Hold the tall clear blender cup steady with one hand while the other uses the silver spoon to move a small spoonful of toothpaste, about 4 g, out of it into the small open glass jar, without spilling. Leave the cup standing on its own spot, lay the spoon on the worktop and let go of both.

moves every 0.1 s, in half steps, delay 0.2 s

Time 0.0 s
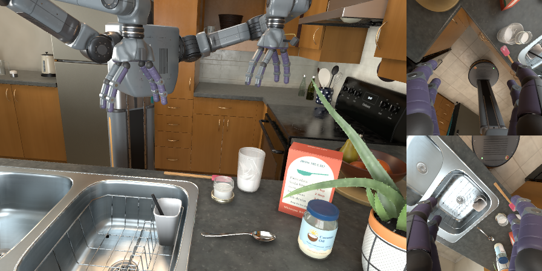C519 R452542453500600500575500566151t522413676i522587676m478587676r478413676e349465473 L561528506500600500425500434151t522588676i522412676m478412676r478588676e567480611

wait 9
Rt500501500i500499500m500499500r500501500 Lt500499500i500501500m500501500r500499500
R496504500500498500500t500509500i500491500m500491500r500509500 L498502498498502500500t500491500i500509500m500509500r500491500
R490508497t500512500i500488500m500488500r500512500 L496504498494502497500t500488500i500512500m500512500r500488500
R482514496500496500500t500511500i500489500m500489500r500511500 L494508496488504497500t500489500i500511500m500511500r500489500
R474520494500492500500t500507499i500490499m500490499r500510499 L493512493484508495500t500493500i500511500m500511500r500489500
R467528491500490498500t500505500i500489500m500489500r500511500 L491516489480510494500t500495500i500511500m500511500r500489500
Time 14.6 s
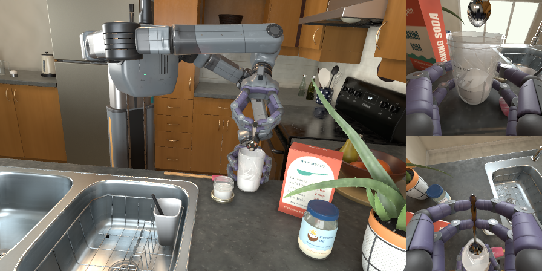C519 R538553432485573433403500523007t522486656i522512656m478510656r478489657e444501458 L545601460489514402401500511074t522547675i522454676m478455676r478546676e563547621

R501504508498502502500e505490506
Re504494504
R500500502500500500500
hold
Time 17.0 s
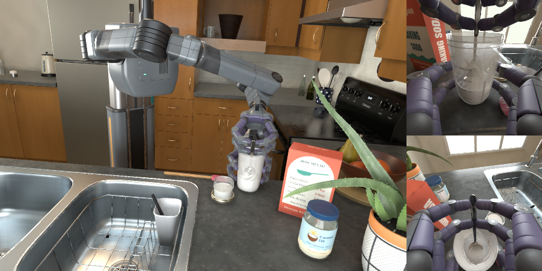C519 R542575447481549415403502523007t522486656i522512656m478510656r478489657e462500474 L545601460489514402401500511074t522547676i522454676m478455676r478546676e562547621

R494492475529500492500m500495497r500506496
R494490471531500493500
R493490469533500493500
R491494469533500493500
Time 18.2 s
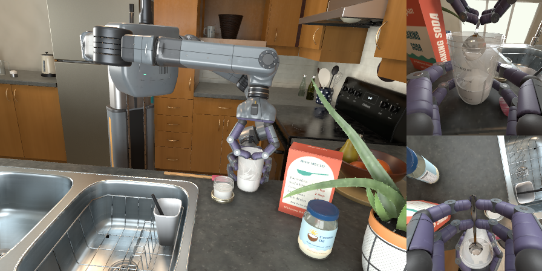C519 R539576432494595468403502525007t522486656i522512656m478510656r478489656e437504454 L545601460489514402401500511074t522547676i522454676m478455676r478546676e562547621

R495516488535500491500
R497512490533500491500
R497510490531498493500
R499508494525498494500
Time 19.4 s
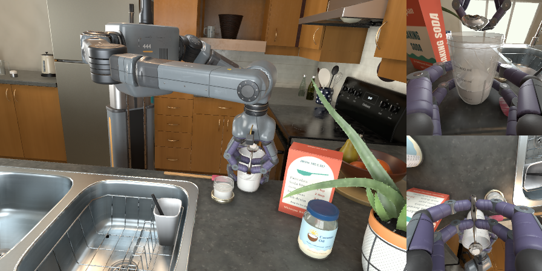C519 R538582429505599515403501525007t522486656i522512656m478510656r478489656e434516453 L545601460489514402401500511074t522547676i522454676m478455676r478546676e562547621

hold
hold
hold
hold
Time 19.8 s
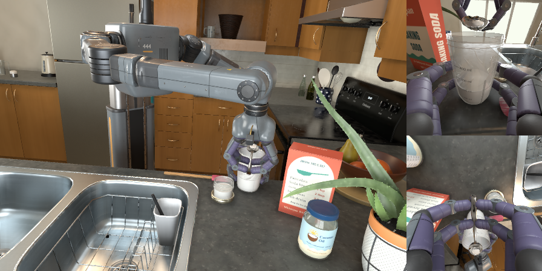C519 R538582429504599515403501525007t522486656i522512656m478510656r478489656e434516453 L545601460489514402401500511074t522547676i522454676m478455676r478546676e562547621

hold
hold
R494498497500502500500
R486496495500506500500
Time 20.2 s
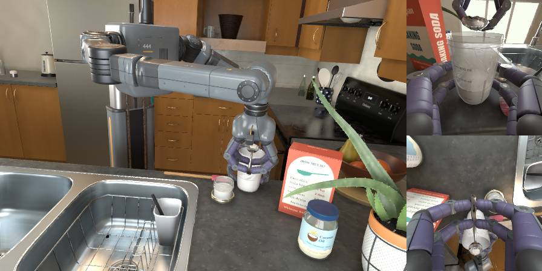C519 R538582429504599515403501525007t522486656i522512656m478510656r478489656e434516453 L545601460489514402401500511074t522547676i522454676m478455676r478546676e562547621

R475496492500510500500
R465496487500514500500
R455496484500518500500
R445496481502520500500
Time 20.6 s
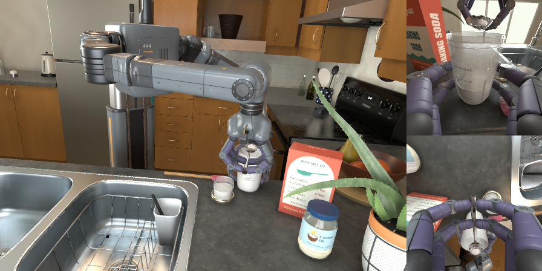C519 R534581428505599514405501531007t522486656i522512656m478510656r478489656e431516451 L545601460489514402401500511074t522547676i522454676m478455676r478546676e562547621

R439498481502522500500
R435500480502524500500
R435506480502524500500
R437512483502524500500
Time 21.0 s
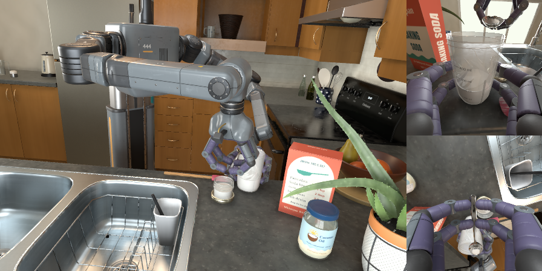C519 R522581424508599513411501546007t522486656i522512656m478510656r478489656e417516447 L545601460489514402401500511074t522547676i522454676m478455676r478546676e563547621

R441518485500524500500
R445522487498524500500
R451526492496522502500
R456528492492518503500
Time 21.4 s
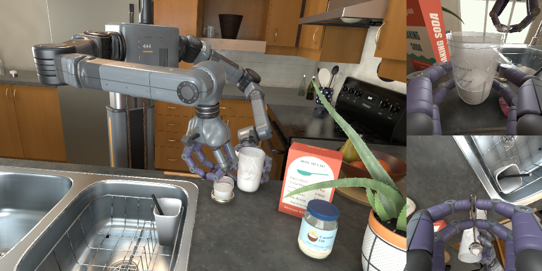C519 R510583420510599511420502560007t522486656i522512656m478510656r478489656e402517445 L545601460489514402401500511074t522547676i522454676m478455676r478546676e563547621

R466524495486514503500
R474518498482512504500
R482512500482510504500
R488508503482506502500
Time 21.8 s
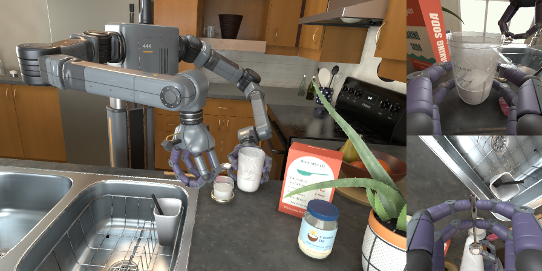C519 R499589418510600500430506571007t522486656i522512656m478510656r478489656e391518445 L545601460489514402401500511074t522547676i522454676m478455676r478546676e563547621

R492504503486504503500
R496502502492502503500
R500502502496500502500
R500500500
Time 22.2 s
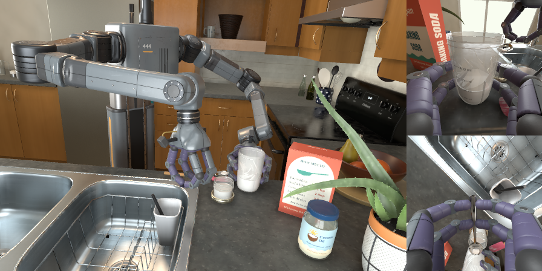C519 R497591418507599488434514573007t522486656i522512656m478510656r478489656e388516445 L545601460489514402401500511074t522547676i522454676m478455676r478546676e562547621

hold
hold
hold
hold
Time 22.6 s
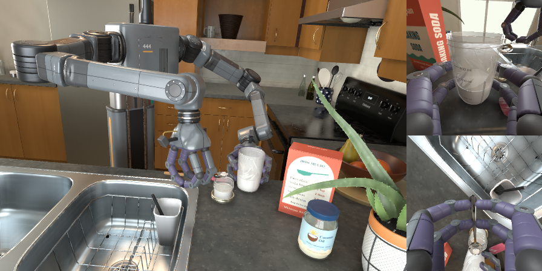C519 R496591418507599487433514573007t522486656i522512656m478510656r478489656e388516445 L545601460489514402401500511074t522547676i522454676m478455676r478546676e562547621

hold
hold
hold
hold
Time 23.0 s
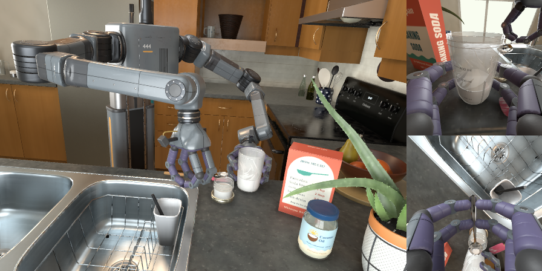C519 R497591418507599487433514573007t522486656i522512656m478510656r478489656e388516445 L545601460489514402401500511074t522547676i522454676m478455676r478546676e562547621

hold
R500496502494502499500
R500490504488502501500
R499480506478500502500
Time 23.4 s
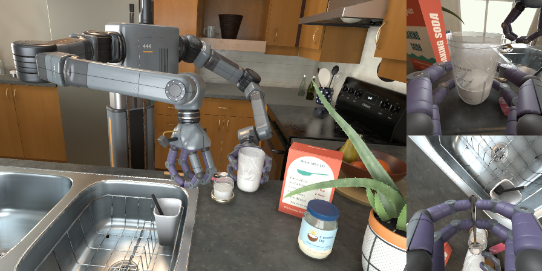C519 R497591418506599486434515573007t522486656i522512656m478510656r478489656e388516445 L545601460489514402401500511074t522547676i522454676m478455676r478546676e562547621

R501474508470500503500
R503472512465500505500
R503472516463500505500
R502474518463500505500
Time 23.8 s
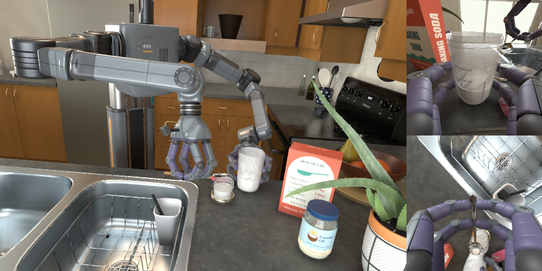C519 R497587419505595468434527570007t522486656i522512656m478510656r478489656e388514445 L545601460489514402401500511074t522547676i522454676m478455676r478546676e562547621

R502476518463500505500e526476498
R502478520463500507500
R502476522463500507500
R502478524463500505500
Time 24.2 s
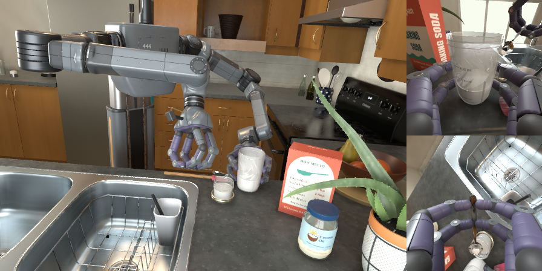C519 R497581422502584445432541561007t522486656i522512656m478510656r478489656e392509444 L545601460489514402401500511074t522547676i522454676m478455676r478546676e562547621

R504478526463500505500
R504480528463502505500e558482505
R503482530463502505500e569464510
R505482533463500505500e575454514
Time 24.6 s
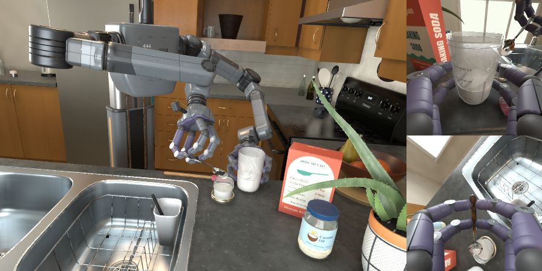C519 R498575427499563422430555545007t522486656i522512656m478510656r478489656e400506444 L545601460489514402401500511074t522547676i522454676m478455676r478546676e562547621

R505484535463500505500e586448523
R503490534463500505500e594450532
R503490532463502507500e595458538
R503492530467502505500e591468542
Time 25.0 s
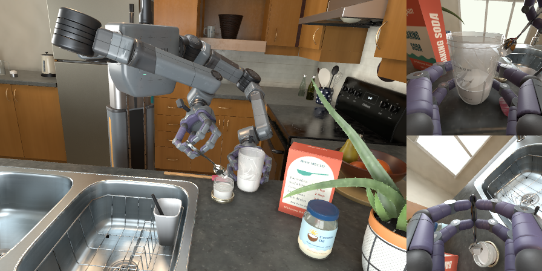C519 R499571434497538408428564528007t522486656i522512656m478510656r478489656e416497447 L545601460489514402401500511074t522547676i522454676m478455676r478546676e562547621

R504498528472502504500e588468550
R502498526474502504500e595458566
R504498524474500504500e598454581
R504498522478500502500e584466577
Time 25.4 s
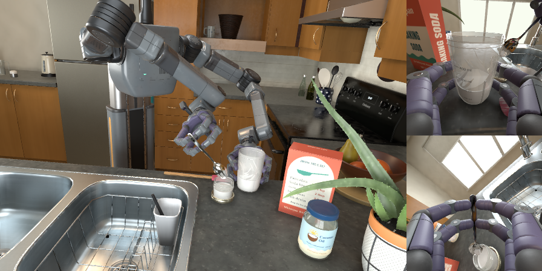C519 R499569440496514401426566513007t522486656i522512656m478510656r478489656e436488457 L545601460489514402401500511074t522547676i522454676m478455676r478546676e562547621

R501498514488502501500e550484550
R498500504496502502500e522492524
R498500498502502500500e507490513
R499500492508500499500e492482501
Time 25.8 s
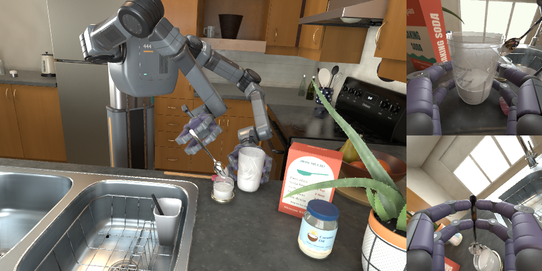C519 R500568444496500400425566503007t522486656i522512656m478510656r478489656e454481472 L545601460489514402401500511074t522547676i522454676m478455676r478546676e562547621

R497500484518500498500e471476486
R496498476526500496500
R495500469532500497500
R495502465537500495500e418482449
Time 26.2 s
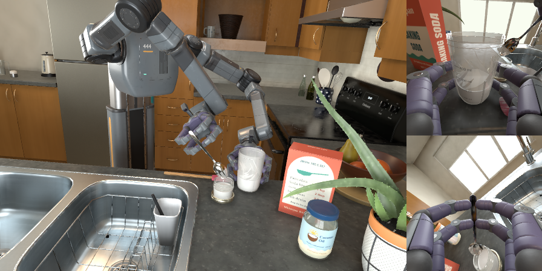C519 R500568441495509400426566509007t522486656i522512656m478510656r478489656e452477472 L545601460489514402401500511074t522547676i522454676m478455676r478546676e562547621

R495504465539500495500e410490448
R495506465539500495500
R495510465537500495500
R497512468537500495500e417506463
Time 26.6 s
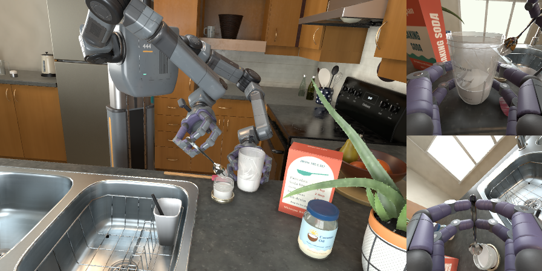C519 R498570434496536407428563528007t522486656i522512656m478510656r478489656e435473462 L545601460489514402401500511074t522547676i522454676m478455676r478546676e562547621

R497514470537500495500e411528456
R497516470537498495500e415534463
R495518469537498493500
R496520474539500493500
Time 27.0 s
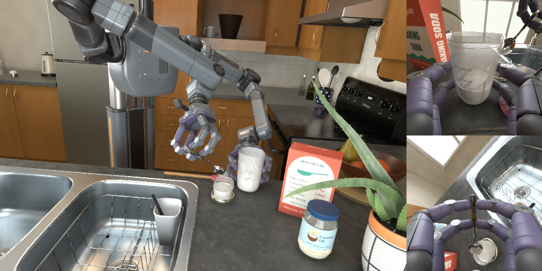C519 R498573428497558418430557543007t522486656i522512656m478510656r478489656e417475454 L545601460489514402401500511074t522547676i522454676m478455676r478546676e562547621

R498522476539500495500
R498524478537500495500
R498526480537500493500
R496526480537500493500
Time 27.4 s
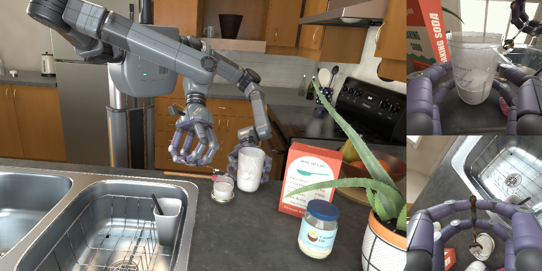C519 R497578423500578438432545557007t522486656i522512656m478510656r478489656e403481449 L545601460489514402401500511074t522547676i522454676m478455676r478546676e563547621

R496528482537500495500
R499530486537500495500
R499530490535500495500
R499526492531500495500
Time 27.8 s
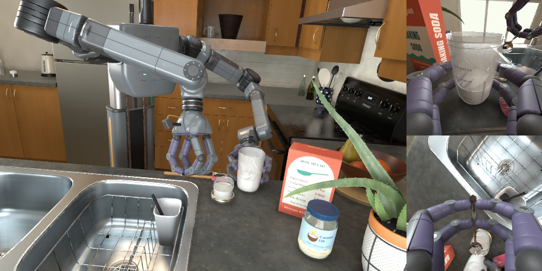C519 R497586419503594465433528569007t522486655i522512656m478510656r478489656e395489447 L545601460489514402401500511074t522547676i522454676m478455676r478546676e563547621

R498518496522498496500
R500510498514500497500
R500504500
R500502500500500498500
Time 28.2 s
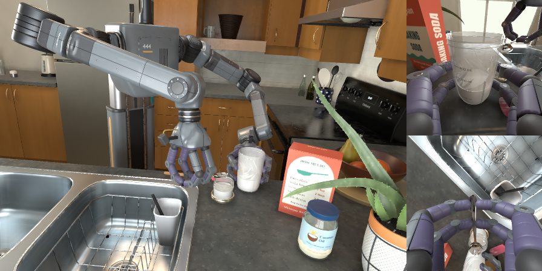C519 R496591418506599485434515573007t522486655i522512656m478510656r478489656e392495445 L545601460489514402401500511074t522547676i522454676m478455676r478546676e563547621

hold
hold
hold
hold
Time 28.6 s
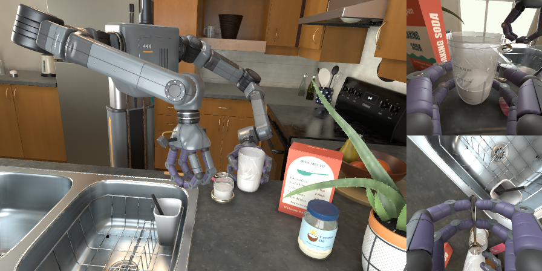C519 R497591418507599486434515574007t522486655i522512656m478510656r478489656e392496445 L545601460489514402401500511074t522547676i522454676m478455676r478546676e563547621

hold
hold
hold
hold
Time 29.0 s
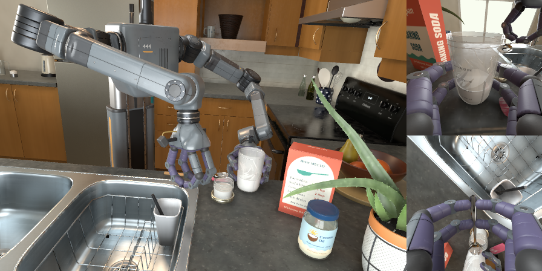C519 R497591418507599486434515574007t522486655i522512656m478510656r478489656e392496445 L545601460489514402401500511074t522547676i522454676m478455676r478546676e563547621

R506482501496496504500
R514462501491492509500
R528438502485486513500e542458508
R536422503481482516500
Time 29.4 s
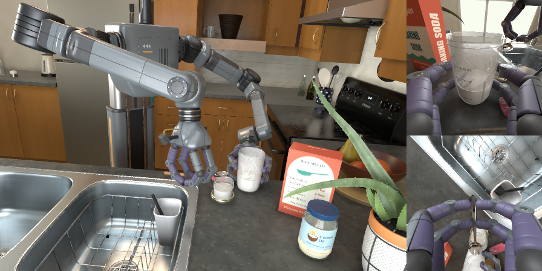C519 R497589418505599484432515572007t522486655i522512656m478510656r478489656e393496445 L545601460489514402401500511074t522547676i522454676m478455676r478546676e563547621

R544416508476482518500
R551422514476482520500
R558430521476480520500
R564440526476480520500
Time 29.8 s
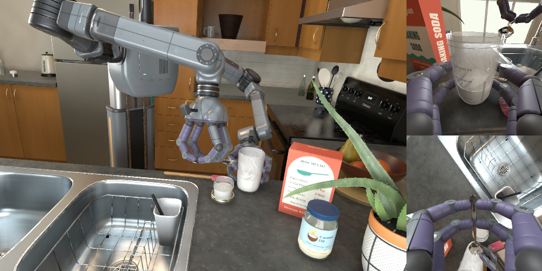C519 R505572419496595469422516560007t522486655i522512656m478510656r478489656e403486448 L545601460489514402401500511074t522547676i522454676m478455676r478546676e562547621

R566448530476480520500
R568452532476480520500
R567468536476480518500
R567482538476480518500e588482552
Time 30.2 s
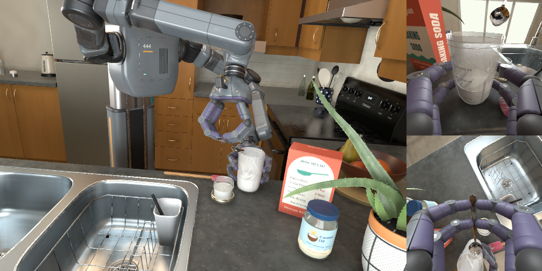C519 R519559424488587452411512544007t522486655i522512656m478510656r478489656e422478454 L545601460489514402401500511074t522547676i522454676m478455676r478546676e562547621

R565494540474482518500
R563502541474482518500
R547514542473486516500
R529522541469492511500
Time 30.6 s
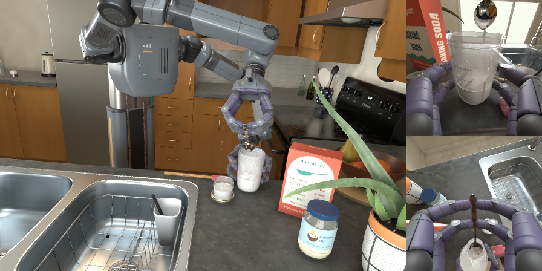C519 R534555432484574435404505529007t522486655i522512656m478510656r478489656e441474465 L545601460489514402401500511074t522547676i522454676m478455676r478546676e562547621

R517530536469496507500
R509536533471500508500
R508540529473500506500
R506542525476500504500
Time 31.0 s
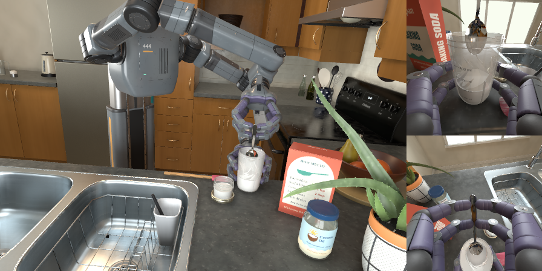C519 R540560439482556419403502523007t522486655i522512656m478510656r478489656e456477476 L545601460489514402401500511074t522547676i522454676m478455676r478546676e562547621

R504540520482500504500
R502536518488500503500e525536516
R503530514494500501500e512536501
R501528510e508532497
